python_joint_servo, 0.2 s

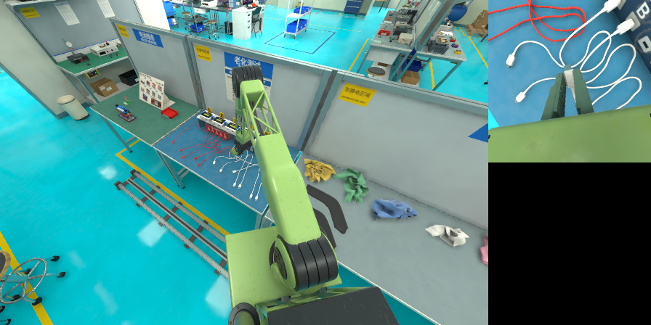R joints -4 70 107 -27 -28 4, 897 108 75, 44 24 -87, 47 -88 -1, 15. Torso joints 973. Base. Head -10 52. Camera 14 181 1088, 61 -11 -79, -17 -99 0
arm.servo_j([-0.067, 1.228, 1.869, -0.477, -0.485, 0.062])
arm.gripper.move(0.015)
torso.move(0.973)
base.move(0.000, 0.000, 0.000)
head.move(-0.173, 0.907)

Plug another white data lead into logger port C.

arm.servo_j([-0.087, 1.236, 1.830, -0.171, -0.452, 0.024])
arm.gripper.move(0.000)
